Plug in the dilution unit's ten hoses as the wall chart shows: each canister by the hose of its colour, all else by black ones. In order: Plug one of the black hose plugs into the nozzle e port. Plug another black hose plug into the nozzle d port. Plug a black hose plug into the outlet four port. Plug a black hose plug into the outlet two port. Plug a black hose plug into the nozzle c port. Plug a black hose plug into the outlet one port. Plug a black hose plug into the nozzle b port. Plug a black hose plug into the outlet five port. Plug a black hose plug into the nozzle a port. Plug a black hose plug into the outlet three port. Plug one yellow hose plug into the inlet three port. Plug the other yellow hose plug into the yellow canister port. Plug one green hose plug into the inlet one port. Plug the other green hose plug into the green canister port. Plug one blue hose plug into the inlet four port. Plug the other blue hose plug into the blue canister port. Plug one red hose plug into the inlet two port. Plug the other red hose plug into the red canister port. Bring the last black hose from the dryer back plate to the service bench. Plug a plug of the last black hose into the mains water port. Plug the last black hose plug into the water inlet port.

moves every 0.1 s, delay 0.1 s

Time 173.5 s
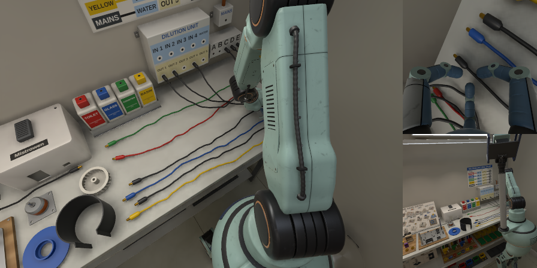C558 R566664392551579535435562455027t500478633i518510632m482510632e533534335 E468558

R515505515499505500500
R514505515500505500500
R511507512500504500500
R507508507500502500500
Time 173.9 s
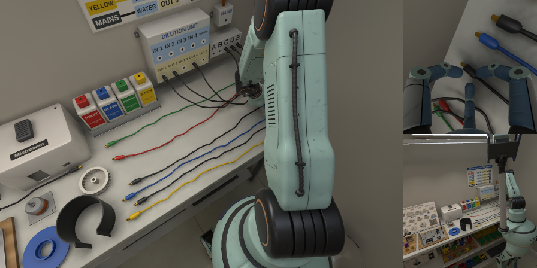C558 R572666398553579531432562460027t500478633i518510632m482510632e536539339 E468558

R504509504
R501508502
R500508500
R500506500
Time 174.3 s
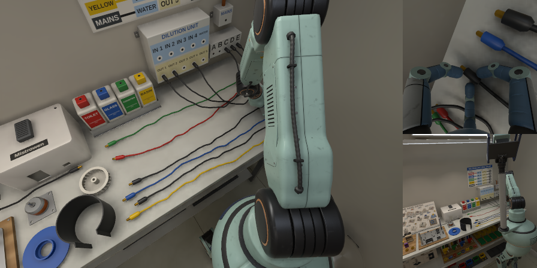C558 R573670399554579530432562461026t500478633i518510632m482510632e538542341 E468558

R500506500m499502501
Ri500503501
Rm499505502
hold
Rt500505500i496501501m503502502
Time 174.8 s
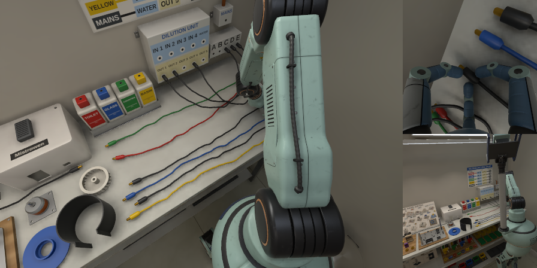C558 R573670400553579530431561461025t500478633i519508632m482507631e538543342 E468558

Rm504501502
R501504500t500505500i496500501m504501501
R502504500t500499500i495500501m505500501
Rt500499500i499502500m505500500
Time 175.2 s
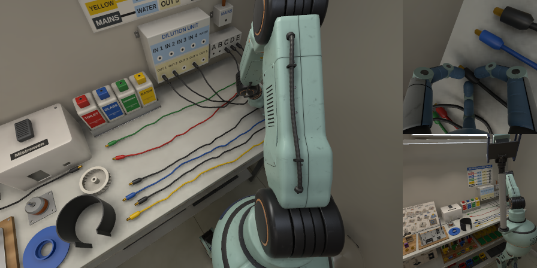C558 R573670400553579530431561461019t500482633i516507632m484506632e538543342 E468558

Rt500501499i497501499m502501499
R501503501t500504498i495500497m505500497
R501500501
R501497500
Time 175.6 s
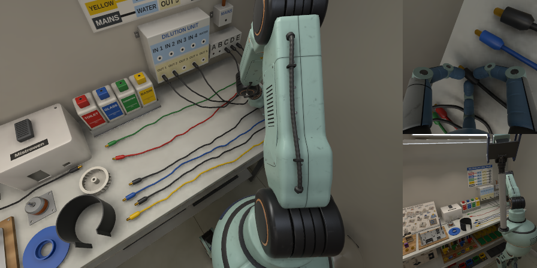C558 R573670400553579530431561461016t500483632i515506632m487506632e538543342 E468558

R501494500i495499498m505499498
R500491500t500501500i494498497m506498497
R500488500t500501500i493497496m507498496
R500486500t500502500m508497495
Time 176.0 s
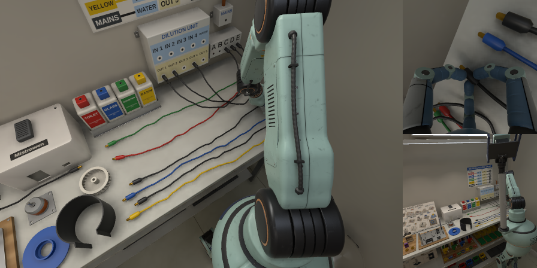C558 R573666399554579530432562461014t500485631i514506632m487506632e538540340 E468558

R500483500t500502499i492497495
R500483500t500503499i491497495m509497494
R500488500i490497494m510496493
hold
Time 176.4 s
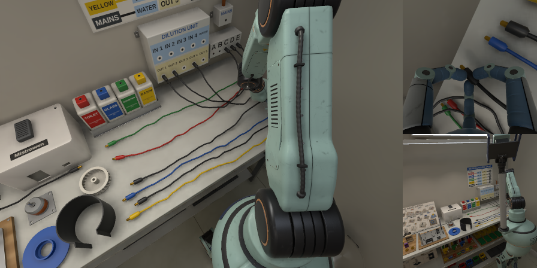C558 R573660399554579530432562461013t500486630i514506632m487506632e538536337 E468558

hold
Ri490497494
Rm511497493
Ri489497494
R499498501500499500500
R496487504500491496500m511497492
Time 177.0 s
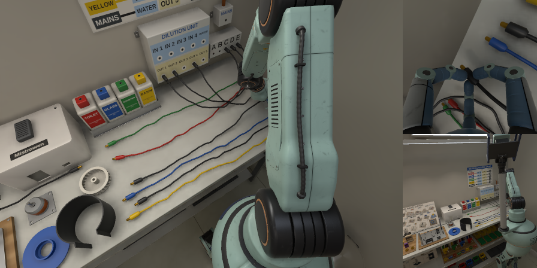C558 R573660399554579530432562461013t500486630i514506632m487506632e538536336 E468558

R492476507500483492500i489498493
R486473510501480491500
R482475515501479491500t500501500m512497492
R480477518500478490500
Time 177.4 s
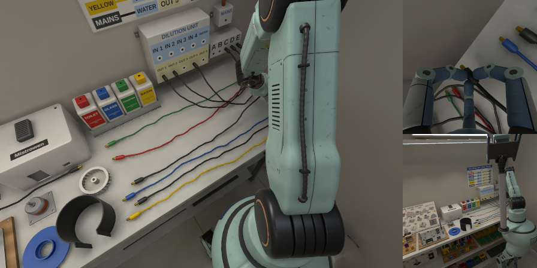C558 R570651403553574542447568448013t500487630i514506632m486506632e536531332 E468558

R480480519500479490500
R479481520501479490500
R479482520501479490500m512498492
R479483520501478491500
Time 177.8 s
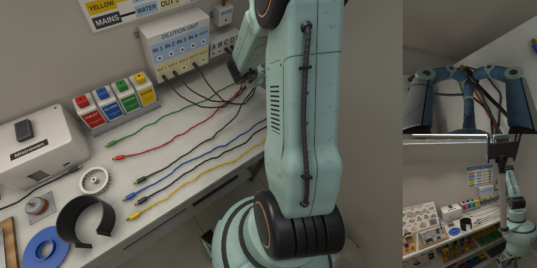C558 R559640413546564561482574435013t500487630i514506632m486506632e532527327 E468558

R478486521501478491500i488498493
R477489522501479491500
R476491523501478491500
R476493524501478490500t500500501
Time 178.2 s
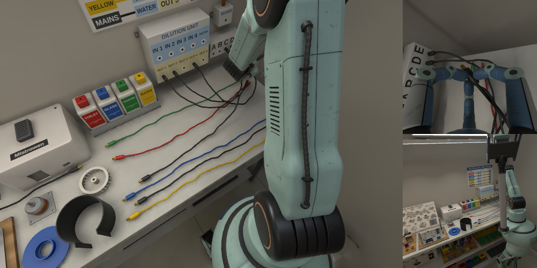C558 R550635421535559573510575435013t500487630i513507632m486506632e532526327 E468558

R476497524501478490500
R476500525500478491500
R477503526500478491500
R479508526501478491500
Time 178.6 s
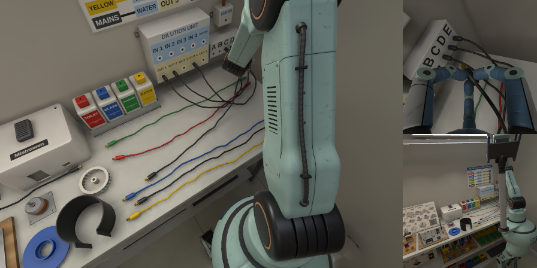C558 R539633432518554582542571444013t500487631i513507632m486506632e532529329 E468558

R481512525501479491500m512499492
R484514522501481492500
R488514519500484494500
R492513514500491497500
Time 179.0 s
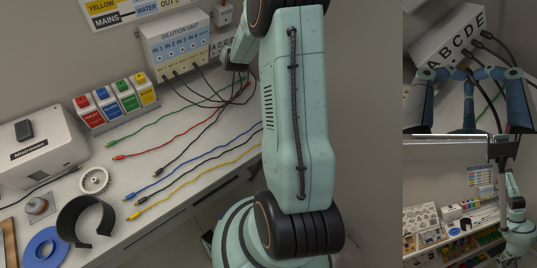C558 R529637443499552585567564461013t500487631i513507632m486506632e533536336 E468558

R495511510i489497493m513499491
R497506505
Rt500500501
R500500500
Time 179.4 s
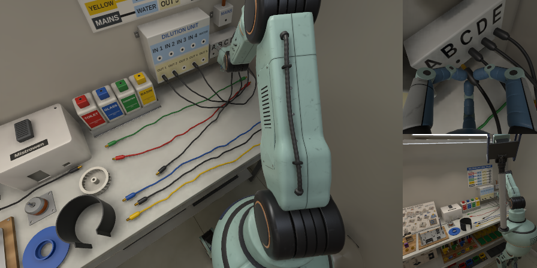C558 R526641448494552585571562467013t500486631i513507632m486506632e533541340 E468558

hold
R500500501500499500500
R498500504498496498500
R497499507496493497500m514500491
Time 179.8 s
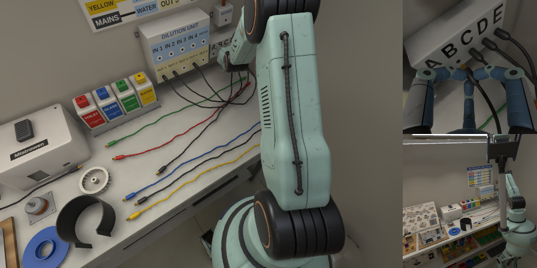C558 R526641448494552585571562467013t500486631i513507632m486506632e533541340 E468558

R496499507
R497500505500498500500
R497499504502498501500
R497499504504497502500m513499491
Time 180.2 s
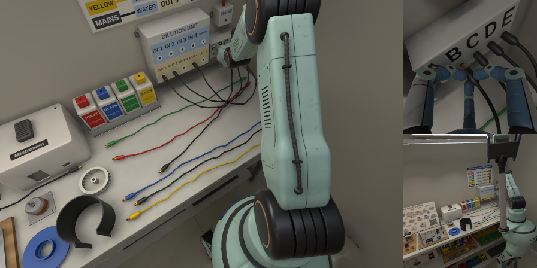C558 R525641451490555583575559470013t500486632i514508632m487506632e534542341 E468558

R498499502503497502500
Rt500503497i491495494m509496494
R499499501t500503496
hold
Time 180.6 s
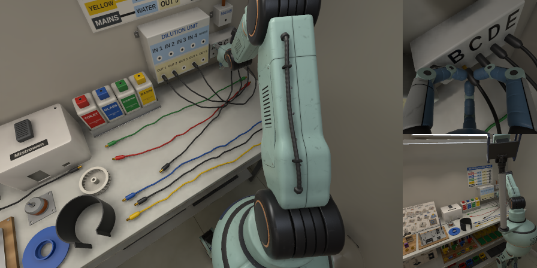C558 R524641451486552584575561475013t500487631i514508632m487507632e534543342 E468558

Rt500501499
Rt500501500i490495493m512496492
R498499502503498502500t500503499i487494491m515495490
R497498503505496503500i486493490m515494489
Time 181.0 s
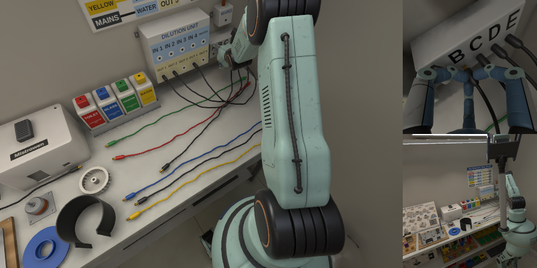C558 R524641452486552584575561475011t500489628i513507631m486505632e535543342 E468558

R497499504
R496499505m516494489
R496499505
R497500504i486494490
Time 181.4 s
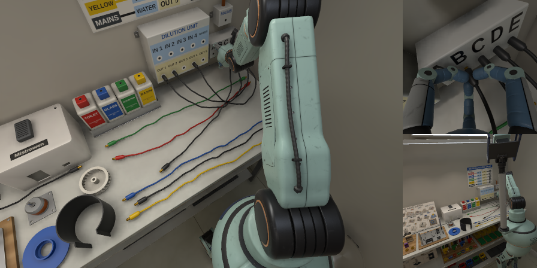C558 R523641453481548586574564480011t500490628i514507631m486506632e535544343 E468558

hold
hold
Rt500501500i492497495m509497495
Rt500499500i499500500m501500500
Rt500498500i502501500m498501500
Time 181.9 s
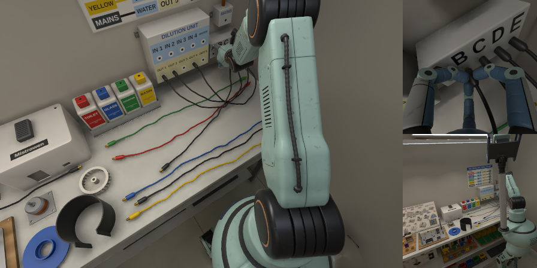C558 R523641453481548586574564480011t500490628i514507631m486506632e535544343 E468558

R498500504t500496500i503501500m497502500
hold
hold
Rt500496502
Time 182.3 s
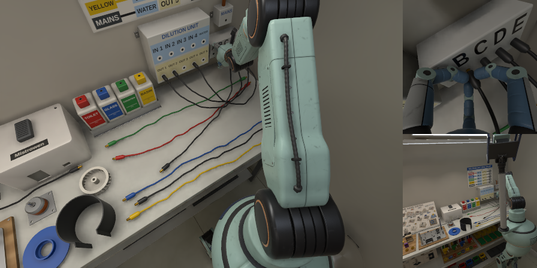C558 R522641453481548586574565480016t500489627i516508631m483507632e535545343 E468558

hold
R501500500504498501500t500495503
R503501497510494501500
R505503494513491502500t500496502
